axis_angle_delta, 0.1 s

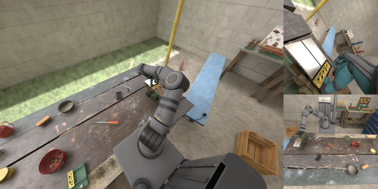R 387 -343 964, -26 3 -96, -9 -100 0, 22, tips 14 15 91, 14 63 91, 5 37 62. Base. Head -38 52. Camera -1 110 1560, 49 -39 -78, -62 -78 0

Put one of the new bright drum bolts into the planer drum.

position: 1.8 5.0 2.8; rotation: -0.01 -0.19 0.98 9.7; gripper: 1.1; thumb: 0.1 0.9 0.0; index: 0.0 -0.5 0.0; middle: 0.0 0.0 0.0
head: 0.1 0.0
